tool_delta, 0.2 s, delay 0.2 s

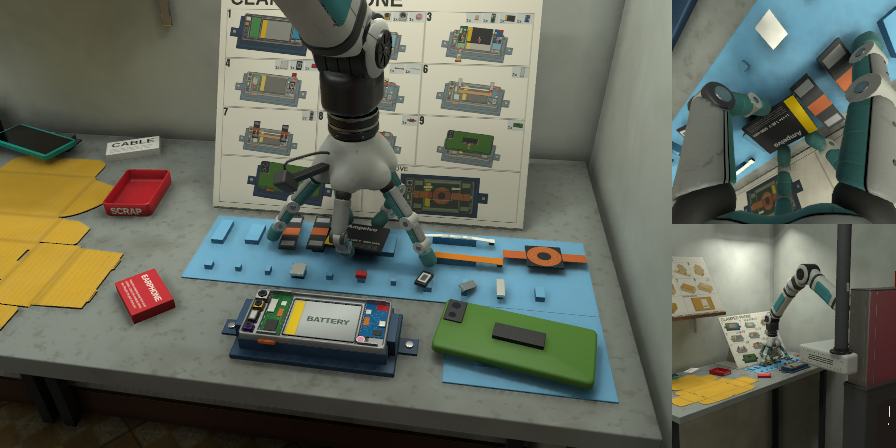R 8 472 658, 0 100 0, 31 0 95, 56, tips 0 -37 140, 102 -33 138, 21 29 138, -21 29 138, -102 -33 138. Base. Camera 485, -2 57 82, 100 4 0

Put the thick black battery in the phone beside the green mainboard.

R497499480500500500485t500504499i493503504m499497498r502497499l508503504
